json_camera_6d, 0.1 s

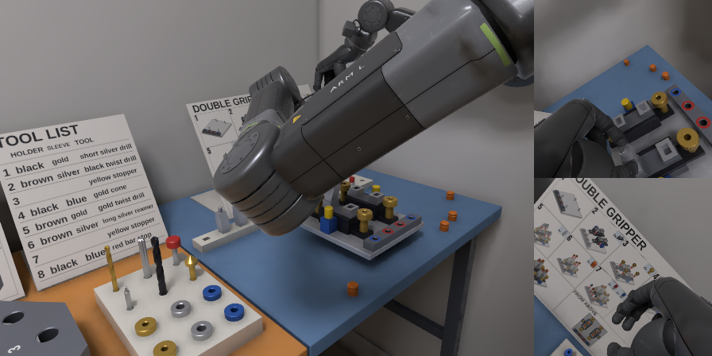R 163 -200 991, 5 93 36, -80 -18 57, 20, tips 15 29 124, 24 64 126, 6 65 125, -10 41 66, -21 39 59. L 134 6 784, 16 95 25, -77 28 -58, 6, tips 15 -33 124, 16 -62 125, 7 -45 62, -10 -43 56, -22 -42 51. Base. Camera 425, -4 -93 -36
{"right": {"position": [0.163, -0.200, 0.991], "rotation": [-0.598, 0.314, -0.737, -0.800, -0.182, 0.572], "gripper": 0.020, "thumb": [0.015, 0.029, 0.124], "index": [0.024, 0.064, 0.126], "middle": [0.006, 0.065, 0.125], "ring": [-0.010, 0.041, 0.066], "little": [-0.021, 0.039, 0.059]}, "left": {"position": [0.134, 0.006, 0.784], "rotation": [0.621, 0.104, -0.777, -0.767, 0.282, -0.576], "gripper": 0.006, "thumb": [0.015, -0.033, 0.124], "index": [0.016, -0.062, 0.125], "middle": [0.007, -0.045, 0.062], "ring": [-0.010, -0.043, 0.056], "little": [-0.022, -0.042, 0.051]}, "base": [0.000, 0.000, 0.000]}

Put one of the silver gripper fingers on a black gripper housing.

{"right": {"position": [0.163, -0.200, 0.991], "rotation": [-0.598, 0.313, -0.737, -0.800, -0.183, 0.571], "gripper": 0.021, "thumb": [0.015, 0.029, 0.124], "index": [0.024, 0.064, 0.126], "middle": [0.006, 0.064, 0.125], "ring": [-0.010, 0.041, 0.065], "little": [-0.021, 0.039, 0.060]}, "left": {"position": [0.134, 0.007, 0.785], "rotation": [0.622, 0.103, -0.776, -0.767, 0.281, -0.577], "gripper": 0.007, "thumb": [0.015, -0.032, 0.124], "index": [0.015, -0.063, 0.125], "middle": [0.007, -0.045, 0.062], "ring": [-0.010, -0.041, 0.056], "little": [-0.022, -0.042, 0.051]}, "base": [0.000, 0.000, 0.000]}
